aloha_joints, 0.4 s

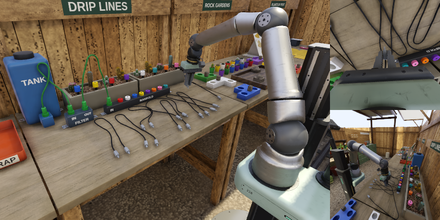R joints 128 30 32 89 -15 57 11, -96 -560 88, 3 -14 -99, 97 -24 6, 12. Torso joints 382. Camera 695 148 495, -58 -66 -48, -75 66 2
[2.229, 0.529, 0.559, 1.554, -0.262, 1.001, 0.192, 0.11, 0.382]

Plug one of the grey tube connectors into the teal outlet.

[2.126, 0.400, 0.493, 1.797, -0.424, 0.402, 0.342, 0.00, 0.382]
